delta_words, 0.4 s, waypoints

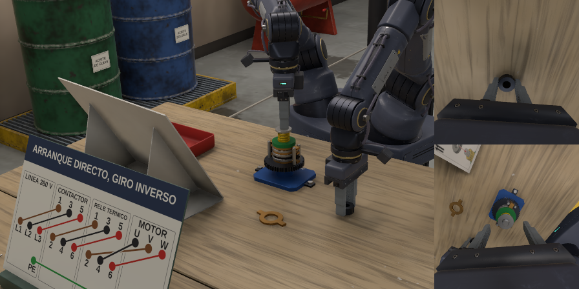R 129 597 1472, 0 100 0, 14 0 99, 72. L 245 743 1286, 0 100 1, -63 1 -77, 35. Base. Camera 759, -2 41 91, 100 6 0

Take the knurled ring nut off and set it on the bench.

R up 1 L down 3 tipaway 0 open 15 B500500500
